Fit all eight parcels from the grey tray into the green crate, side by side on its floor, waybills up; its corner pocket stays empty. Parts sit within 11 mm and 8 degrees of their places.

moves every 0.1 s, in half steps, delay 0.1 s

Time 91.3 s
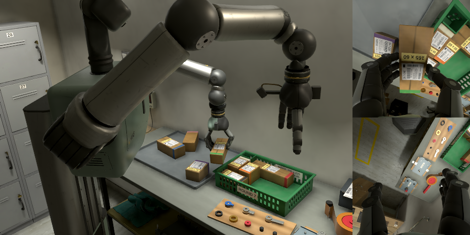C522 R570597451499600499518501598126t500425645i523574647m500574647r477574647e505517409 L539673588500600500594500467052t500538645i523468647m500468647r477468647e474574617

L597504424501532498500
L596508426501532498500e617518452
L595512423501532498500e614512442
L594514427501532498500
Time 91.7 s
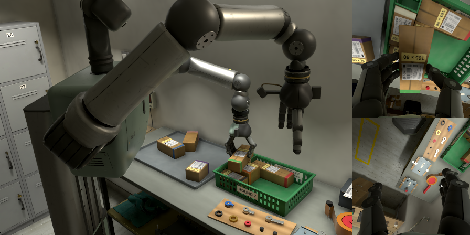C522 R570597451499600499518501598126t500425645i523574647m500574647r477574647e505517409 L561675572500600500584500445052t500538645i523468647m500468647r477468647e499579609

L580522435500528500500
L565528447500522500500
L538526469501514498500
L515520486
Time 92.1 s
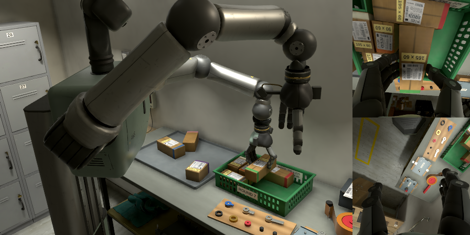C522 R570597450499600499519501598126t500425645i523574647m500574647r477574647e505517409 L578681559499600500572501430052t500538645i523468647m500468647r477468647e519582596

L501508496501502498500
hold
hold
hold
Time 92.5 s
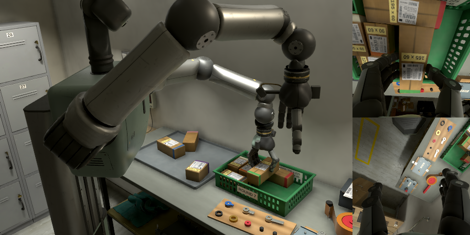C522 R570597451499600499518501598126t500425645i523574647m500574647r477574647e505516409 L579683559500600501570500429052t500538645i523468647m500468647r477468647e521583593

L499498496
L498500495
L497504497
L496506499
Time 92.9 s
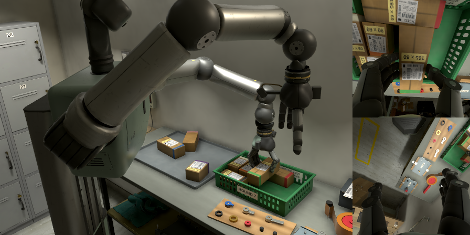C522 R570597451499600499519501598126t500425645i523574647m500574647r477574647e505517409 L579684558500600501570500429052t500538645i523468647m500468647r477468647e521583593

L496508499
L497508497
L496508494
L495508496
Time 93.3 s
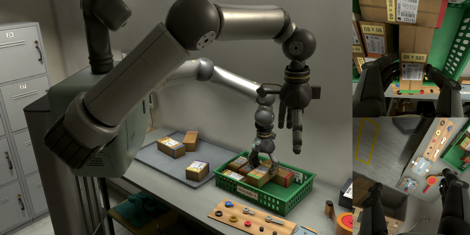C522 R570597451499600499518501598126t500425645i523574647m500574647r477574647e505517409 L579686558500600501570500429052t500538645i523468647m500468647r477468647e521584593

L495508496
L493508495
L493508495
L495508496
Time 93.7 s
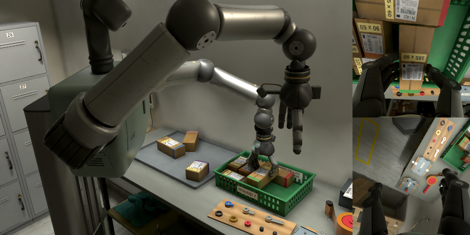C522 R570597451499600499518501598126t500425645i523574647m500574647r477574647e505517409 L578689557500600501570500429052t500538645i523468647m500468647r477468647e522585592

L495508496
L497508497
L498506499
L499506502
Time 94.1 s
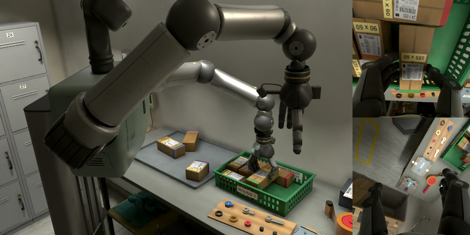C522 R570597451499600499518501598126t500425645i523574647m500574647r477574647e505517409 L578691557500600501570500429052t500538645i523468647m500468647r477468647e522587592

L499508502
L498514499
L499522497
L498530499
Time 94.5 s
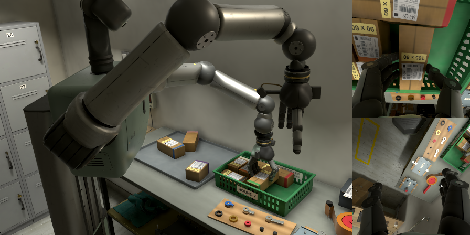C522 R570597451499600499519501598126t500425645i523574647m500574647r477574647e505517409 L578694558500600501570500429052t500538645i523468647m500468647r477468647e522588591

L498530499
L496528499
L497518497
L496508499
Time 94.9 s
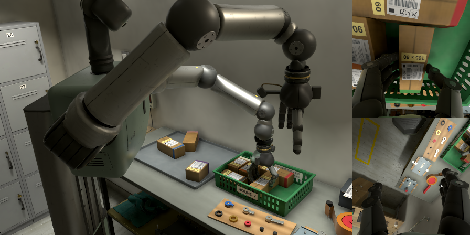C522 R570597451499600499518501598126t500425645i523574647m500574647r477574647e505517409 L579701558500600501570500429052t500538645i523468647m500468647r477468647e523591589

L498500499
hold
hold
L499500497t500493499i500504499m500504499r500504499
L499502496t500501500i500501500m500501500r500501500
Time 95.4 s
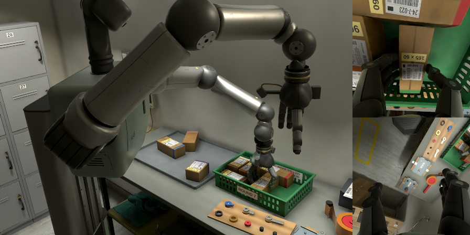C522 R570597451499600499518501598126t500425645i523574647m500574647r477574647e505517409 L579702558500600501570500429052t500538645i523468647m500468647r477468647e523592589

Li500499500m500499500r500499500
L499496497i500499500m500499500r500499500
L499494497506500506500t500499500i500499500m500499500r500498500
L501492496514502514500t500501500i500498500m500498500
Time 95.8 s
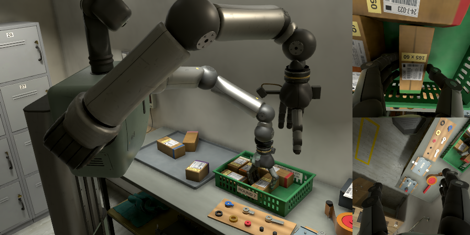C522 R570597451499600499519501598126t500425645i523574647m500574647r477574647e505517409 L579703558500600501571501429056t500541645i523467647m500467647r477467647e524592588

L503488492522502522500t500504500i500494500m500494500r500494500
L501484492530500530500t500506500i500492500m500491500r500493500e576496387
L501482492533500533500t500504500m500493500e579494358
L501480498534500531500t500501500m500497500e564502349
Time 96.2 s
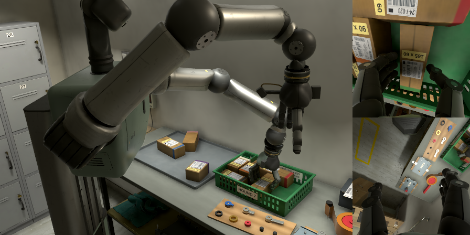C522 R570597451499600499518501598126t500425645i523574647m500574647r477574647e505517409 L579701557482597518567526431066t500544645i523461647m500460647r477461647e535592574

L488482511524500521500t500499500i500499500e537502401
L473486522513500511500t500498500e513494469
L465494532507500505500e499484508
L469496529e498480516
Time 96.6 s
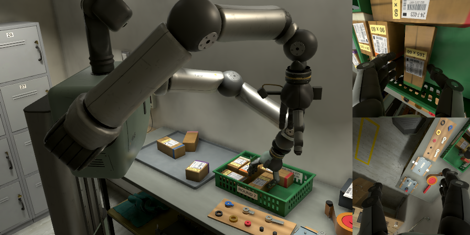C522 R570597450499600499519501598126t500425645i523574647m500574647r477574647e505517409 L576698560469589532563545436068t500544645i523459647m500459647r477459647e543590556

L476496519
L487494506
L497484497495500496500
L500472494491500490500
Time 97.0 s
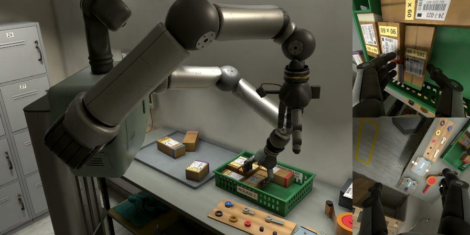C522 R570597451499600499518501598126t500425645i523574647m500574647r477574647e505517410 L573697564469589532563545436067t500544645i523459647m500459647r477459647e542587560

L499474497484500484500
L496482501479500480500
L495490502486500486500
L498496499494500494500
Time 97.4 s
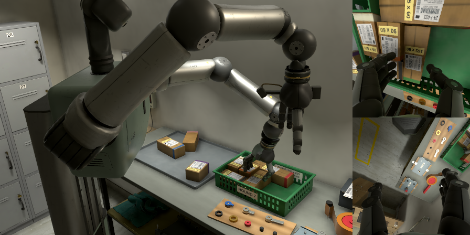C522 R570597451499600499518501598126t500425645i523574647m500574647r477574647e505517409 L573693563480596521567529432067t500543645i523459647m500459647r477459647e536581574

L499498496
hold
L497494497t500501500i500498500m500498500r500497500
L490482503500498500500t500505500i500494500m500495500r500494500
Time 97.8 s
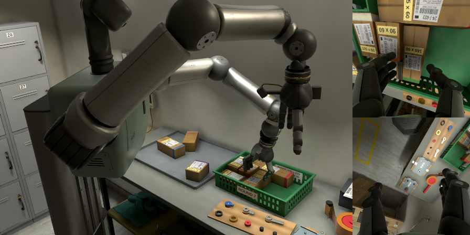C522 R570597450499600499519501598126t500425645i523574647m500574647r477574647e505517409 L573693563481596520567527431067t500543645i523459647m500459647r477459647e535580577

L477470511499498497500t500508500i500491500m500491500r500491500
L444464531496494494500t500511500i500489500m500489500r500489500
L411462549494490492500t500511500i500490500m500489500r500489500
L390470561493488489500
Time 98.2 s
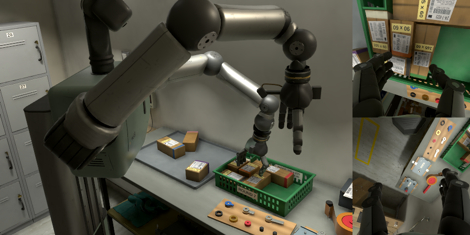C522 R570597451499600499518501598126t500425645i523574647m500574647r477574647e505517409 L565687568483597518570524433084t500551645i523449647m500449647r477449647e529577585

L384482563491488488500
L382494564489488488500
L382500564489488490500
L382508564491488490500
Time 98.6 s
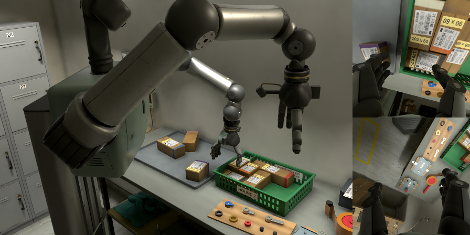C522 R570597451499600499518501598126t500425645i523574647m500574647r477574647e505517409 L541684582491599510578513438095t500557645i523445647m500444647r477444647e500576609

L384514563491486490500e334516537
L395522558491488490500e347516518
L406530550493490491500e372512504
L437530533496494494500
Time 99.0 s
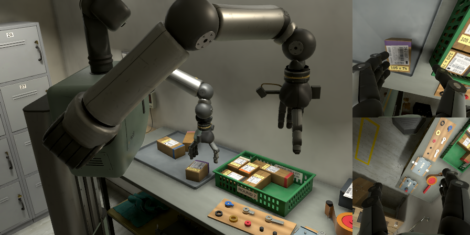C522 R570597451499600499519501598126t500425645i523574647m500574647r477574647e505517409 L517689595498600502584503445095t500557645i523445647m500444647r477444647e464579618

L469524515
L490512505500498500500
hold
hold
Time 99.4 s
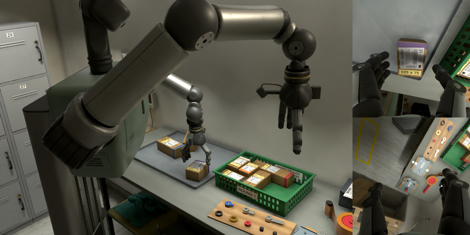C522 R570597451499600499519501598126t500425645i523574647m500574647r477574647e505517410 L511693598500600500585500447096t500557645i523445647m500444647r477444647e453579618

L496498499
L496500499t500497500i500501500m500501500r500501500
L496510499t500494500i500504500m500504500r500504500
L499520497498500499500
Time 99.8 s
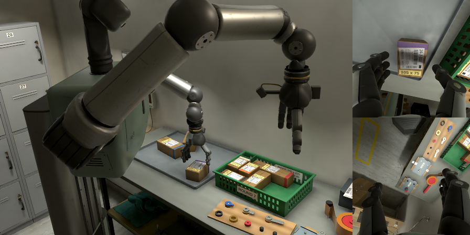C522 R570597451499600499518501598126t500425645i523574647m500574647r477574647e505517410 L511694598500600500585500447094t500556645i523445647m500444647r477444647e453579618

L501526498t500497500i500504500m500504500r500505500e529492502
L498526499i500504500m500504500r500505500e535486502
L496520499t500499500i500504500m500504500r500505500e534486501
L497512497t500498500i500504500m500504500r500505500
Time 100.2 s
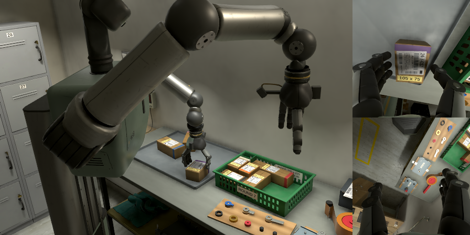C522 R570597451499600499519501598126t500425645i523574647m500574647r477574647e505517410 L511700598499600500585500447086t500553645i523450647m500449647r477450647e459578618

Lt500497500i500504500m500504500r500505500
Lt500497500i500504500m500505500r500505500
Lt500496500i500504500r500505500
Lt500496500i500504500m500505500r500505500
